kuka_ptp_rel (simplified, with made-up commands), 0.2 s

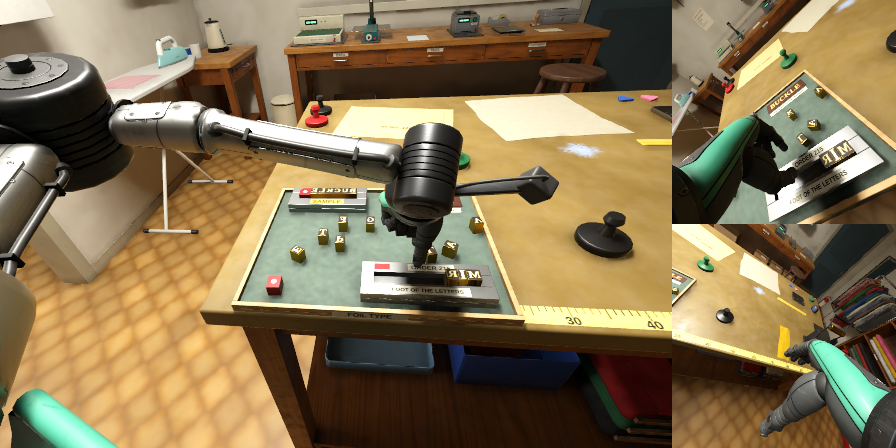R joints 142 84 -85 102 93 -101 19, 415 -419 343, 0 0 -100, 100 0 0, 96, tips 15 -12 123, 21 106 124, 4 106 125, -13 107 122, -28 104 102. L joints 114 40 -105 119 59 -85 100, 504 100 69, 3 0 -100, -95 -32 -2, 15, tips 15 -26 124, 15 -69 126, 6 -44 73, -10 -40 66, -22 -39 59. Torso joints 220. Base. Head 26 31. Camera 149 39 401, 69 38 -62, 43 -90 -7

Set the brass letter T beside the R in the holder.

R: PTP_REL {A1 -0.05, A2 0.05, A3 -0.04, A4 -0.13, A5 -0.01, A6 0.07, A7 -0.15}
L: PTP_REL {A1 0.02, A2 9.46, A3 -0.36, A4 1.81, A5 -1.02, A6 2.96, A7 -7.42}
L: GRIP(15.6)
